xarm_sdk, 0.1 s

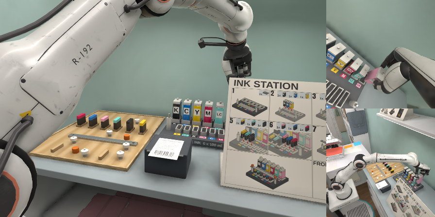R 805 -324 178, -1 -20 -98, 100 0 -1, 28, tips 22 31 176, 21 97 178, 9 64 89, -15 61 80, -31 59 72. Base. Camera -72 -251 347, 93 23 -28, 24 -97 2
arm.set_servo_cartesian([804.9, -323.6, 178.1, -179.6, 11.7, 90.3])
arm.set_gripper_position(177)
arm.move_thumb(21.6, 30.9, 176.4)
arm.move_index(21.1, 97.4, 177.8)
arm.move_middle(9.3, 64.0, 89.2)
arm.move_ring(-14.7, 60.8, 79.7)
arm.move_little(-31.3, 59.4, 72.4)
base.move(0.0, 0.0, 0.0)

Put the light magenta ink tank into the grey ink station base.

arm.set_servo_cartesian([805.9, -325.2, 148.5, -179.9, 12.2, 90.0])
arm.set_gripper_position(82)
arm.move_thumb(22.1, 39.8, 174.8)
arm.move_index(22.3, 88.2, 176.0)
arm.move_middle(9.3, 64.0, 89.1)
arm.move_ring(-15.1, 61.3, 79.3)
arm.move_little(-30.4, 58.8, 72.7)
base.move(0.1, -0.1, 0.0)
